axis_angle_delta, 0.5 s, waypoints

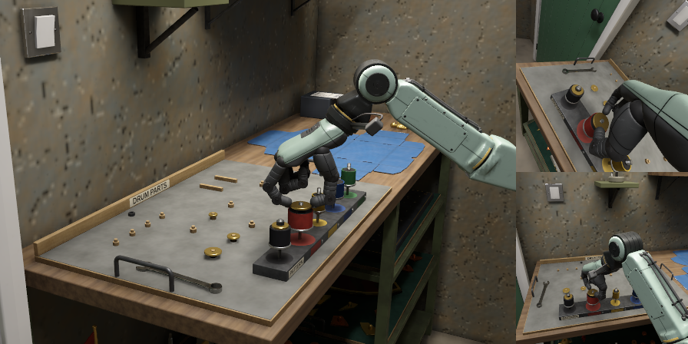R 415 239 94, 0 0 -100, 82 57 0, 18, tips 23 30 129, 23 81 130, 8 54 76, -13 51 68. Base. Camera -164 1154 514, 57 -76 -31, -80 -60 1

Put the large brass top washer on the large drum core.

position: 0.0 0.0 -0.4; rotation: 0.45 -0.89 -0.04 0.1; gripper: 1.6; thumb: 0.0 0.1 0.0; index: 0.0 -0.1 0.0; middle: 0.0 0.0 0.1; ring: 0.0 0.0 0.0
base: 0.0 0.0 0.0
